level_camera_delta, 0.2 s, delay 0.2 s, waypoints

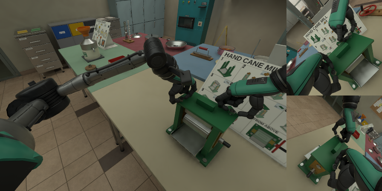R 267 313 273, 1 100 -1, -77 1 63, 13, tips 17 27 106, 17 67 108, 6 43 72, -10 40 63, -22 40 56. L 122 314 341, 0 100 0, -90 0 -44, 13, tips 18 -28 106, 17 -67 108, 7 -44 64, -10 -43 57, -22 -41 52. Base. Head 26 33. Camera 1307, -3 64 77, 100 5 0

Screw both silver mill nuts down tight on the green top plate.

R496500502500413502499t500499500i500500500m500500502r500500503l500500503 L500498498501407499501t499501500i500500500m500500509r500502508l501501506 B500500501 E497501
